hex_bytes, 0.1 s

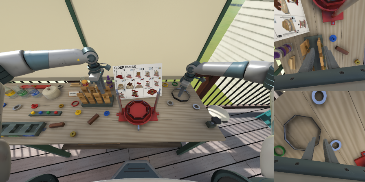R 371 584 520, 0 100 0, -65 0 -76, 28. L -244 474 464, 0 100 0, 2 0 -100, 34. Base. Head -1 46. Camera 665, 0 72 69, 100 0 0

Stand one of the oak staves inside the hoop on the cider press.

800800800800800800C8980080C85A800800800BC7800800800800800
